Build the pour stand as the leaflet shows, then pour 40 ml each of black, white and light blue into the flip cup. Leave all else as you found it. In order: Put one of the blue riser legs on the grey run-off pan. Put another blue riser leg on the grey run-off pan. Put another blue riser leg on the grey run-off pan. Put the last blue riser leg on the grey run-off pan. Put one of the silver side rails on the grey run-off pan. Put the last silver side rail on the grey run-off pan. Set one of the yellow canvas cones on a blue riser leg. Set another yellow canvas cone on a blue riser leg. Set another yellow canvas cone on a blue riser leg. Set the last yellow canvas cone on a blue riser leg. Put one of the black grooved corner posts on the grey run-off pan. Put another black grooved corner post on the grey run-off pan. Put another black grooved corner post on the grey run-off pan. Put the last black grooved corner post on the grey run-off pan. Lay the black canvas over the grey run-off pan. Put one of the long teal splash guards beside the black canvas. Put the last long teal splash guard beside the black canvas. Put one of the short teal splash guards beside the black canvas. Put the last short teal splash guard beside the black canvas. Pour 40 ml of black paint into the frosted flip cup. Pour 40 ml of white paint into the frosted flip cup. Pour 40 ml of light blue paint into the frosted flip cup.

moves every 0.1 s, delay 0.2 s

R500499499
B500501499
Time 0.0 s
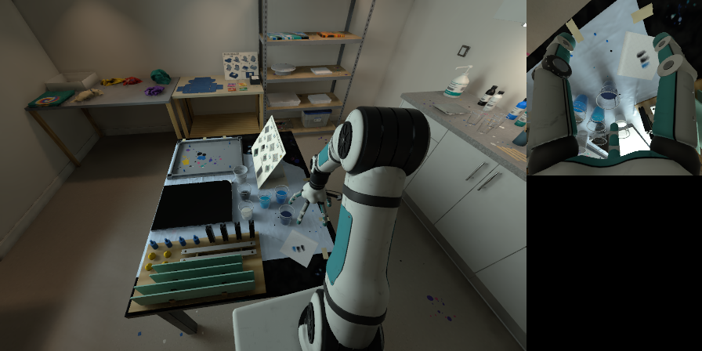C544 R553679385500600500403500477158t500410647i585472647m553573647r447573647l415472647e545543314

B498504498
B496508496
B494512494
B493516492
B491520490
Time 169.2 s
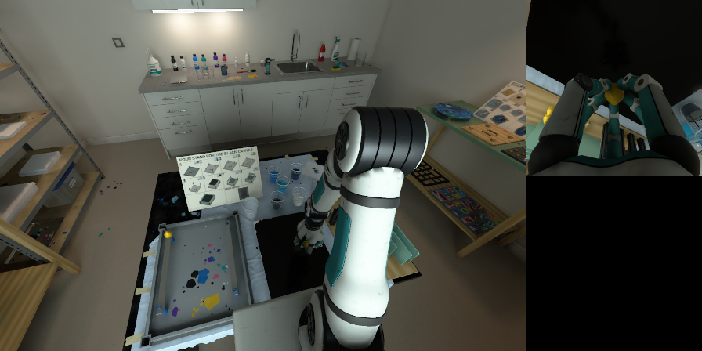C544 R544699353501600500505500600022t500481646i519494646m511516646r488515647l482494646e543542313

R446499493
R446499491
R447499487
R448499483
R450499478
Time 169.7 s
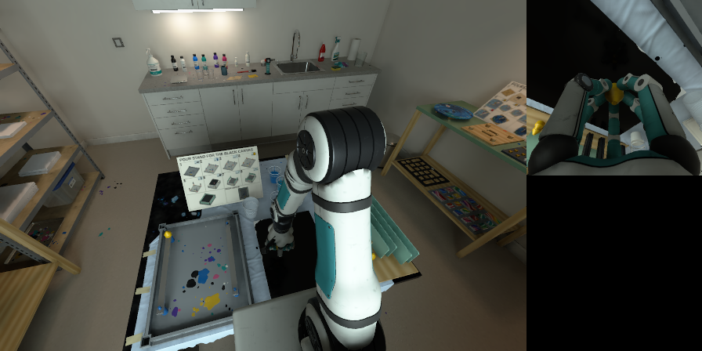C544 R515699350501600500505500600022t500481646i519494646m511516646r488515647l482494646e529542312

R451499475
R453499472
R454499469i480507488m489483488r516484486l520505489
R457499466
R459499464
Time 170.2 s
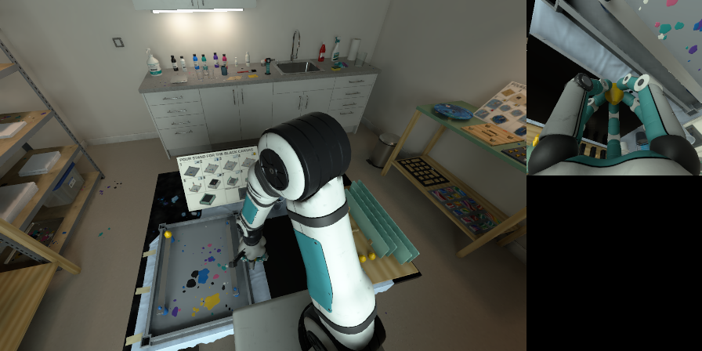C544 R489698337501600501505499600022t500481646i519494646m511516646r488515647l482494646e515542305

R461499461
R463499459
R461498462
R456498468
R450499477
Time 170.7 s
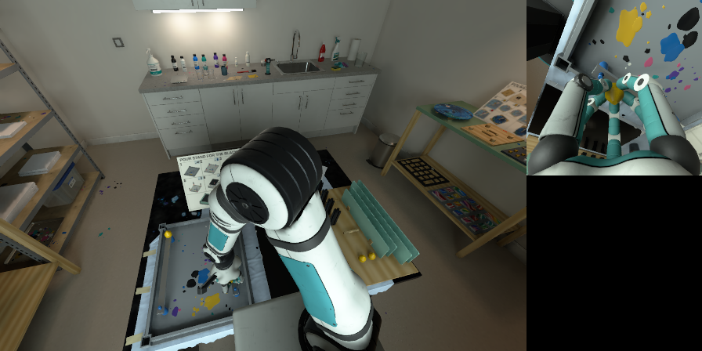C544 R468698317501600501505499600022t500481646i519493646m512515646r489516646l482494646e505543295

R447499485i480509488m488484488r515484487l520504489
R446499490
R446498491
R446498491
R447499491
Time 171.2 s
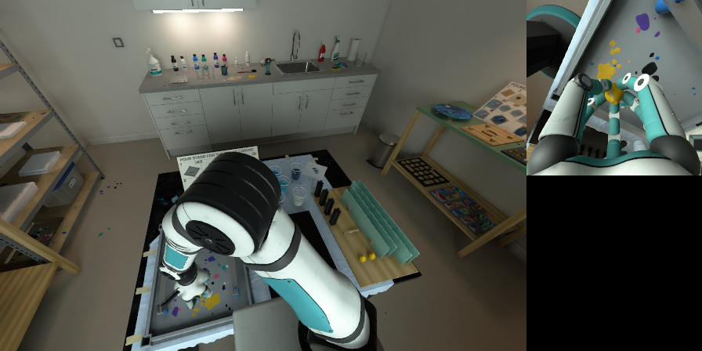C544 R441698307501600500505500600022t500481646i519493646m512515646r489516646l482494646e493547289

R449500492
R453501493
R468504495
R485509497
R496508499
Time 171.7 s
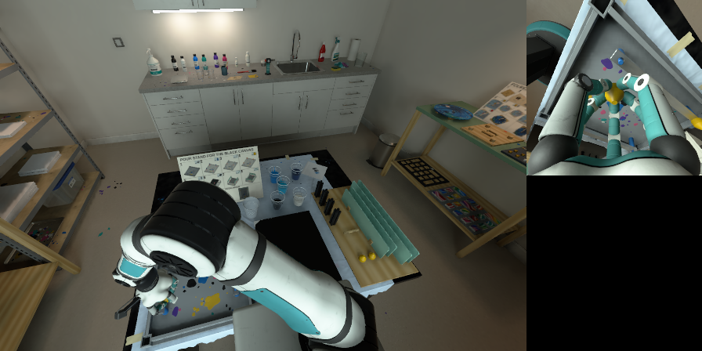C544 R415698303501600500505500600022t500481646i519493646m512515646r489516646l482494646e480557287

R499504500
R501501500
Ri480510488m487484488l520503489
hold
hold
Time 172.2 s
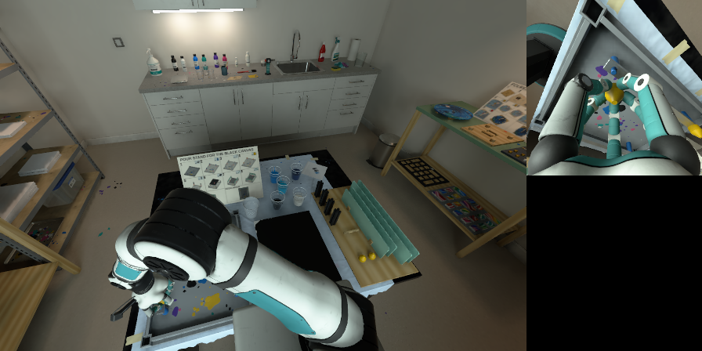C544 R412701303500600500505500600022t500481646i519493646m512515646r489516646l482494646e477561287

hold
hold
R502499499
hold
R502499500
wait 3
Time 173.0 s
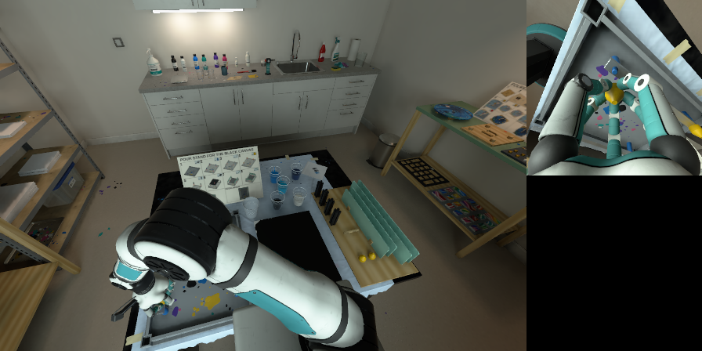C544 R413701303500600500505500600022t500481646i519494647m512515646r489516646l482494646e477561287

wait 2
R500500499
R499501497
R498502496
R498502496
R499502496
R498502496
R498502496499500501500
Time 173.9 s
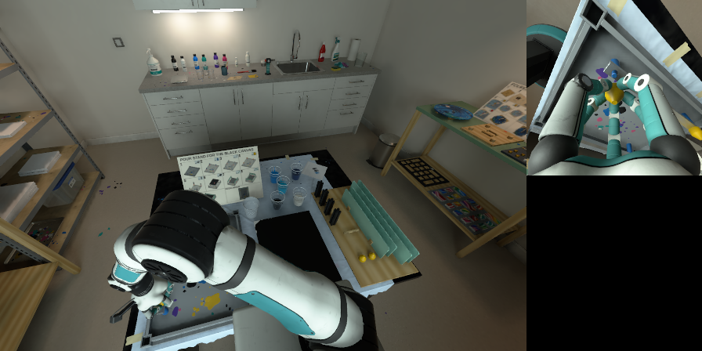C544 R412703301500600500505500600022t500481646i519494647m512515646r489516646l482494646e476562286

R498502496
R498502496
R498502496
R498502496
R498503496
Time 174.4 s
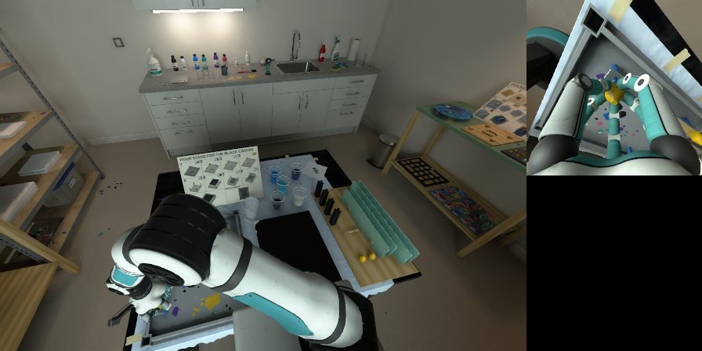C544 R410704299499600499505501600022t500481646i519494647m512515646r489516646l482494646e474563286

R499503496
R500504498
R501504499
R501505500
R501505500i479509488r514484488
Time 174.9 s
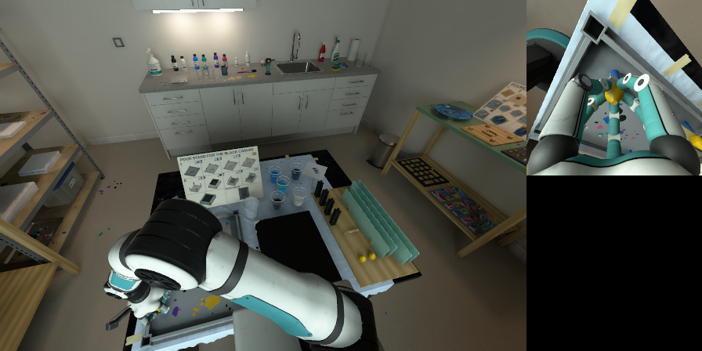C544 R409706298500600499505501600022t500481646i519494647m512515646r489516646l482494646e473565285

R501505500
R501505500
R501505500
R501503499
R501503499
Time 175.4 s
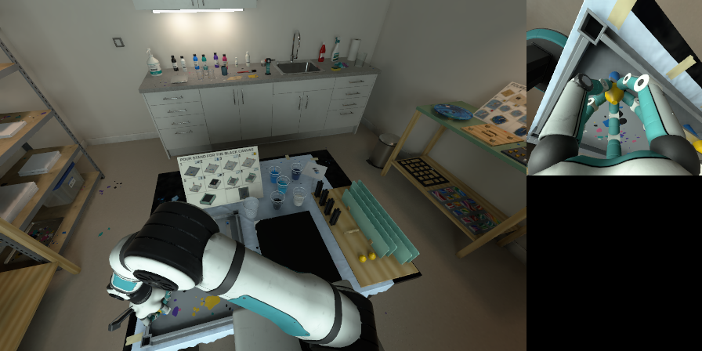C544 R409709298500600499505501600022t500481646i519494647m511516646r488515646l482494646e471567285

hold
hold
R501499500
hold
hold
hold
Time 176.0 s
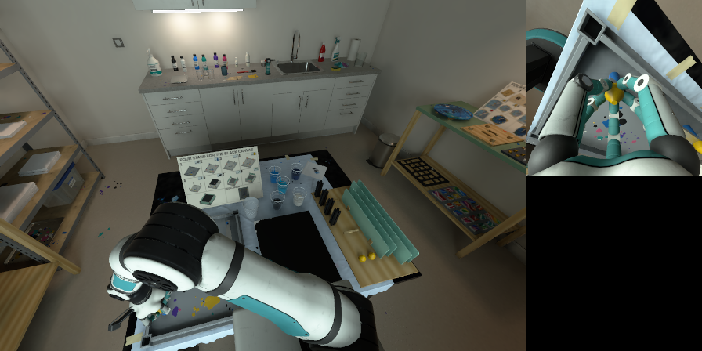C544 R408710298499600499505501600022t500481646i519494647m511515646r488515646l482494646e471567285

Ri479508487r515485488l519504489
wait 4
Rt500507496i489505494m494491494r508492494l510502495
Rt500501500i499500500m500499500r500499500l501500500
Rt500499500i501500500m500501500r500501500l499500500
hold
Rt500499499i500500499m500500499r500500499l500500499
Ri501500500m500501500r500501500l499499500
Rt500498500i502499500m501502500r499502500l498499500
hold
R501492500t500497500i503499500m503504500r498503500l497499500
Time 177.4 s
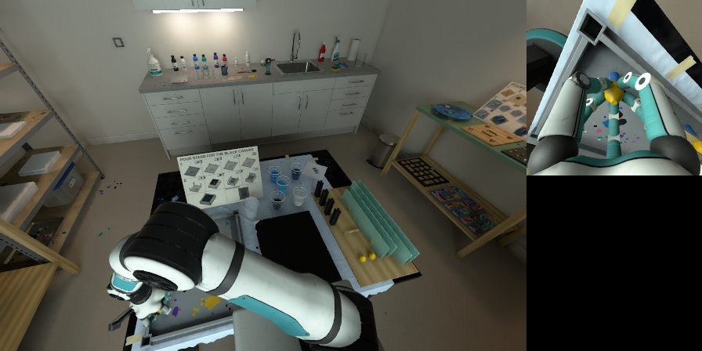C544 R409710298499600499505501600027t500478646i521493647m512517646r487517647l479493646e471567285

R501480499t500493500i506498500m506507500r496506500l494498500
R511474502m505506501l494498500
R529477506t500496501i504499500m503503501
R544485510
R551493512
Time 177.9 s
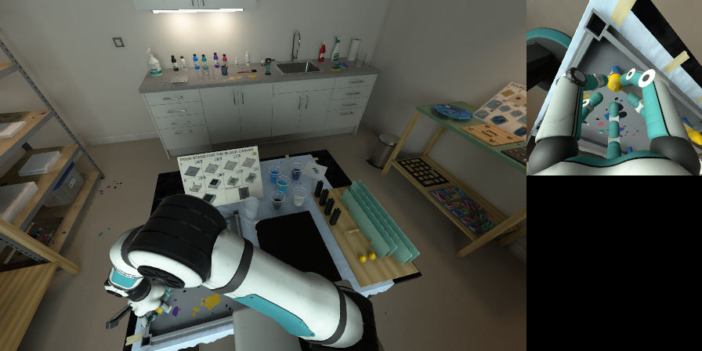C544 R412702299499600499505501600042t500471646i527491647m517524646r483523647l473491646e475562285

R554499513
R555500514
R556500513
R556500513
R554501516
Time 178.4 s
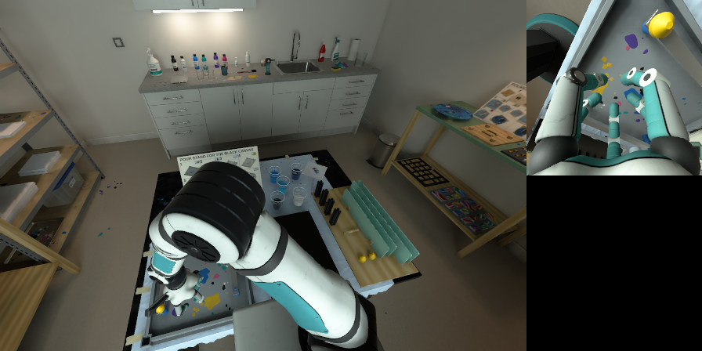C544 R439700306499600499505501600044t500470647i528490647m518524647r482524647l472491647e488551288

R552501522
R549501528
R545500534
R543500537
R542500538
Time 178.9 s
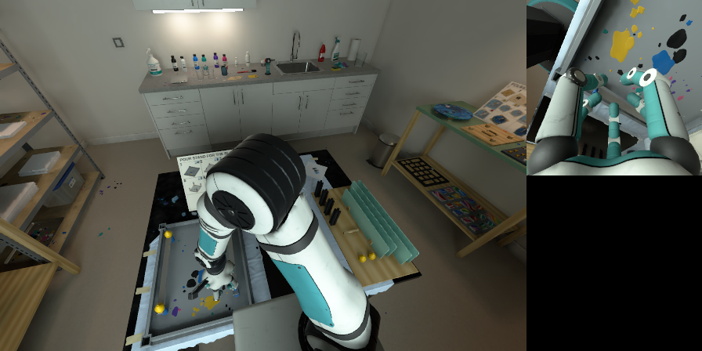C544 R466700317499600499505501600044t500470647i528490647m518524647r482524647l472491647e500545295

R543501537501500499500
R544501536
R546500534
R547500531
R549500528
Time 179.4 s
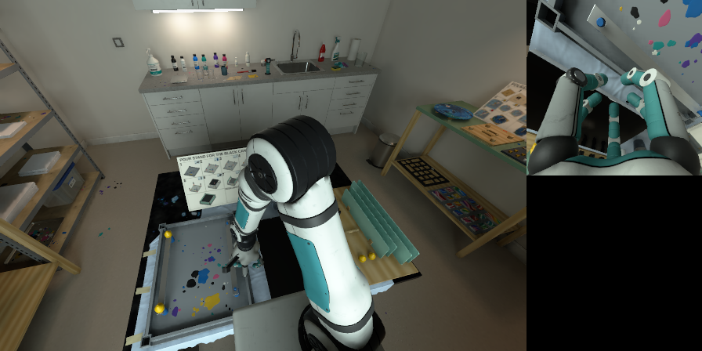C544 R488701337499600499505501600044t500470647i528490647m518524647r482524647l472491647e511544306

R551500525
R553500521
R555500517
R556500514
R556500511
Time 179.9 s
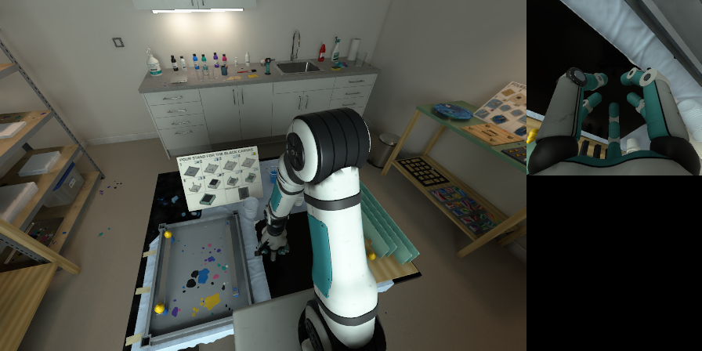C544 R514701350499600499505501600044t500470647i528490647m518524647r482524647l472491647e525544314

R557500507
R557500503
R557500499
R557500496
R557500493
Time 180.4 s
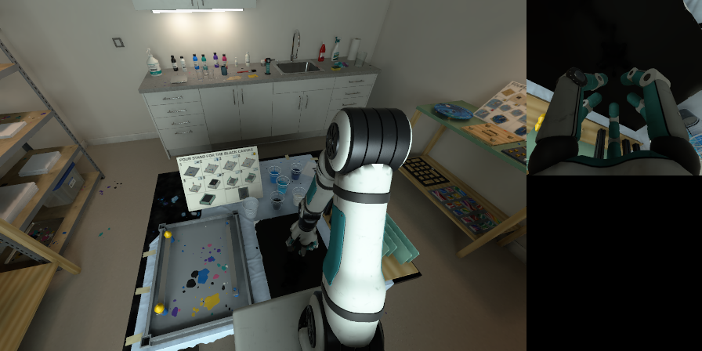C544 R544702354499600499505501600044t500470647i528490647m518524647r482524647l472491647e541544317

R556501489
R555501485
R554500482
R555500484
R556501489
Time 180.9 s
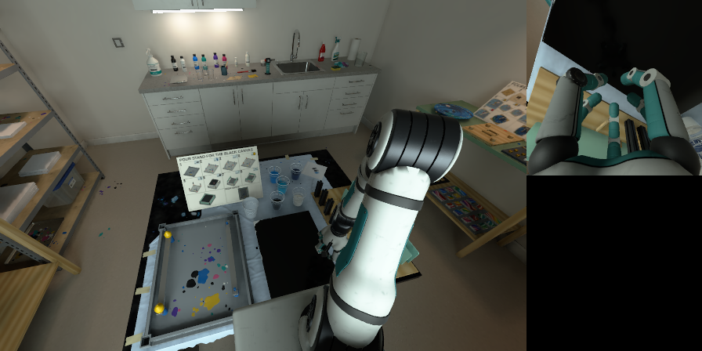C544 R573702348499600500505500600044t500470647i528490647m518524647r482524647l472491647e557545315

R556501497
R556501505500500499500
R552504510
R545511511
R531515508
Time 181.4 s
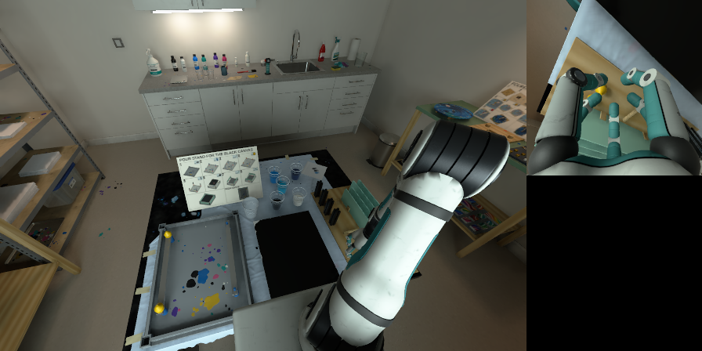C544 R602703346499600500505500600044t500470647i528490647m518524647r482524647l472491647e572548311

R515516503
R503512500
R499507500
R499502500
hold
